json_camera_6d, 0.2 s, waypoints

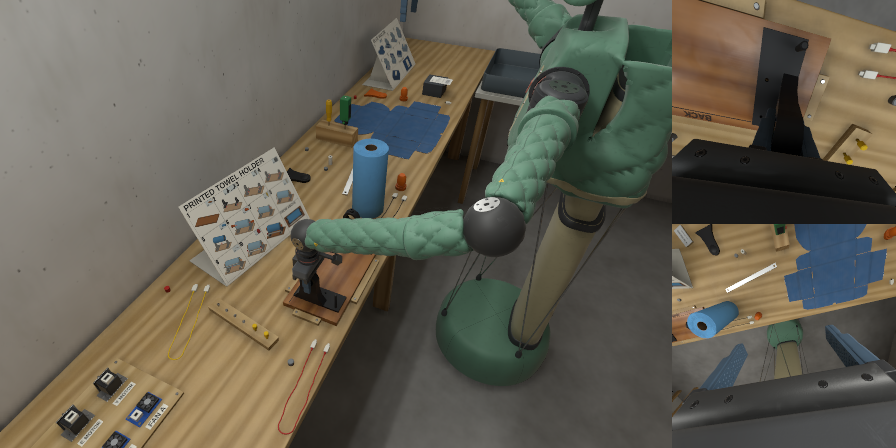R 261 -756 1560, 1 74 67, 43 -61 67, 110. L -78 185 1310, 0 74 67, -43 61 -67, 24. Base. Camera 1098, -1 -75 -67
{"right": {"position": [0.261, -0.756, 1.560], "rotation": [-0.904, -0.279, 0.323, 0.427, -0.606, 0.671], "gripper": 0.110}, "left": {"position": [-0.078, 0.185, 1.310], "rotation": [0.905, 0.284, -0.318, -0.426, 0.606, -0.672], "gripper": 0.024}, "base": [0.000, 0.000, 0.000]}

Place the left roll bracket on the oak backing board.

{"right": {"position": [0.261, -0.756, 1.559], "rotation": [-0.904, -0.281, 0.322, 0.427, -0.606, 0.671], "gripper": 0.110}, "left": {"position": [-0.079, 0.187, 1.311], "rotation": [0.905, 0.285, -0.317, -0.426, 0.606, -0.671], "gripper": 0.000}, "base": [0.000, 0.000, 0.000]}
